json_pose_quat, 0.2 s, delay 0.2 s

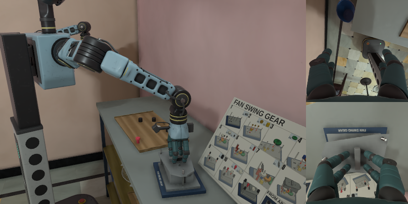R 282 -643 90, 0 0 -100, 45 89 0, 31, tips 18 -24 131, 19 24 131, -19 24 131, -19 -24 131. L 342 334 297, 0 0 -100, 0 -100 0, 112, tips 19 66 131, 19 -66 131, -19 -66 131, -19 66 131. Base. Camera -240 -1246 555, 54 78 -31, 82 -57 -1
{"right": {"position": [0.282, -0.643, 0.090], "rotation": [0.002, -0.230, -0.973, 0.001], "gripper": 0.031, "thumb": [0.018, -0.024, 0.131], "index": [0.019, 0.024, 0.131], "middle": [-0.019, 0.024, 0.131], "ring": [-0.019, -0.024, 0.131]}, "left": {"position": [0.342, 0.334, 0.297], "rotation": [0.000, 1.000, 0.000, -0.001], "gripper": 0.112, "thumb": [0.019, 0.066, 0.131], "index": [0.019, -0.066, 0.131], "middle": [-0.019, -0.066, 0.131], "ring": [-0.019, 0.066, 0.131]}, "base": [0.000, 0.000, 0.000]}

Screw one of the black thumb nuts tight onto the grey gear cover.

{"right": {"position": [0.321, -0.588, 0.117], "rotation": [-0.008, -0.225, -0.974, 0.002], "index": [0.019, 0.023, 0.131], "middle": [-0.019, 0.023, 0.131]}, "left": {"position": [0.342, 0.333, 0.298]}}
